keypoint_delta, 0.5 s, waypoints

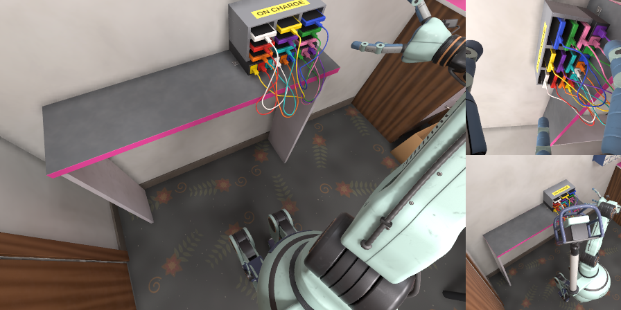R 379 327 549, -59 17 79, -19 92 -34, 142, tips 0 -82 146, 71 41 147, -71 41 146. Base. Head -25 62. Camera 1389, 0 88 47, 100 0 0

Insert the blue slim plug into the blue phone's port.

done
